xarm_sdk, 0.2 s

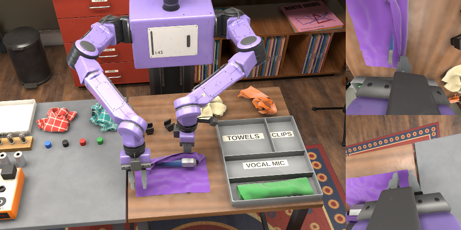R 689 -162 52, 38 1 -93, 0 -100 -1, 28. L 565 13 62, -1 0 -100, -99 13 1, 0. Base. Camera 1461 -80 1177, -69 4 -72, 8 100 -2
right.set_servo_cartesian([689.3, -162.1, 52.3, -179.6, -22.2, 0.1])
right.set_gripper_position(253)
left.set_servo_cartesian([564.9, 12.9, 61.9, 179.6, 0.1, -97.7])
left.set_gripper_position(0)
base.move(0.0, 0.0, 0.0)

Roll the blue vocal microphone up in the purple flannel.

right.set_servo_cartesian([689.3, -162.1, 52.2, -179.6, -22.2, 0.1])
left.set_servo_cartesian([579.3, 13.2, 62.3, 179.7, 0.1, -98.1])
left.set_gripper_position(31)
base.move(0.1, 0.0, 0.0)
